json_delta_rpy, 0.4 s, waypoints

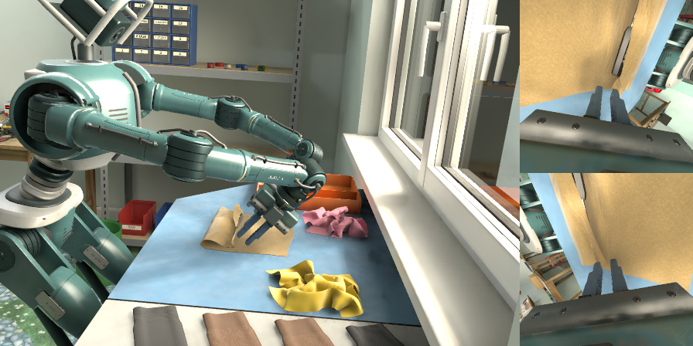R 454 -134 771, -65 1 -76, 76 1 -65, 16. L 455 80 771, -65 0 -76, -76 0 65, 16. Base. Camera 541 -1229 1242, -6 96 -28, 100 7 6

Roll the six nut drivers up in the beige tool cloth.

{"right": {"position": {"x": -3.2, "y": 0.2, "z": 19.5}, "rotation": {"roll": -0.1, "pitch": -13.2, "yaw": -0.3}, "grip": 0.20}, "left": {"position": {"x": -3.6, "y": 0.8, "z": 18.8}, "rotation": {"roll": 0.1, "pitch": -12.9, "yaw": 0.0}, "grip": 0.20}, "base": {"forward": -0.2, "left": 0.1, "turn_left": 0.0}}
